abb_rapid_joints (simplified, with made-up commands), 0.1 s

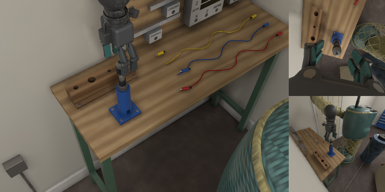R joints 117 3 86 99 116 84 -15, 549 262 266, 1 0 -100, -95 -30 0, 80. Torso joints 591. Camera -87 403 920, 58 -20 -79, -32 -95 0
MoveAbsJ [117.2,3.5,85.5,98.6,116.2,84.0,-14.8], v10, fine, tool0;
g_MoveTo 80.5;
Set_torso [590.9];

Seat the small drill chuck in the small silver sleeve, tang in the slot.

MoveAbsJ [119.5,4.0,87.7,98.1,118.8,86.2,-14.8], v300, fine, tool0;
